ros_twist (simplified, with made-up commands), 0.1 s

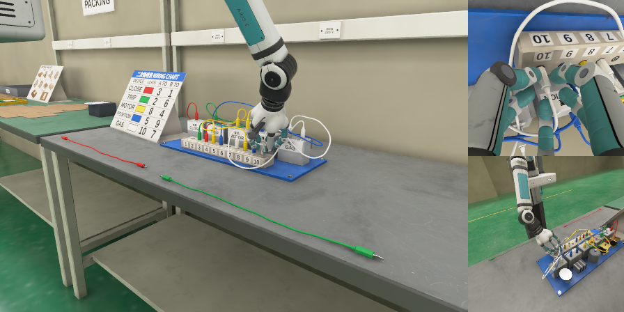R 678 -228 78, 42 36 -83, 61 56 55, 31, tips 0 -22 147, 21 -7 147, 14 19 147, -14 19 147, -21 -7 147. Camera -80 -672 302, 77 57 -29, 59 -80 2

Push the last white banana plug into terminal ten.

twist: {linear: {x: -0.058, y: -0.007, z: 0.117}, angular: {x: -0.09, y: 0.13, z: 0.00}}
gripper: {position: 0.046}
thumb: {thumb_x: 0.000, thumb_y: -0.009, thumb_z: -0.001}
index: {index_x: 0.011, index_y: -0.004, index_z: 0.001}
middle: {middle_x: 0.000, middle_y: 0.000, middle_z: 0.000}
ring: {ring_x: -0.008, ring_y: 0.012, ring_z: -0.001}
little: {little_x: -0.011, little_y: -0.005, little_z: 0.002}
